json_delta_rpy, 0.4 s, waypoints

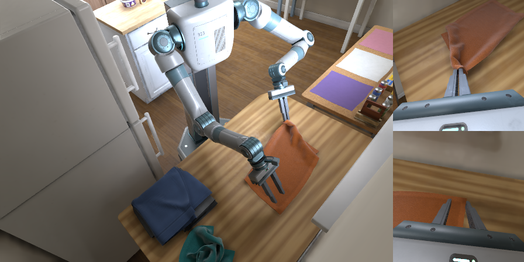R 805 -124 848, 57 14 -81, 25 -97 0, 45. L 483 217 831, 60 -15 -79, -25 -97 0, 5. Base. Camera 1108 -550 1882, -60 23 -76, 49 86 -12

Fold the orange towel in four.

{"right": {"position": {"x": 33.9, "y": 10.0, "z": -50.0}, "rotation": {"roll": -0.5, "pitch": 1.1, "yaw": 0.0}}, "left": {"position": {"x": -1.3, "y": 1.9, "z": -11.2}, "rotation": {"roll": 0.0, "pitch": 0.6, "yaw": 0.0}, "grip": 0.05}}
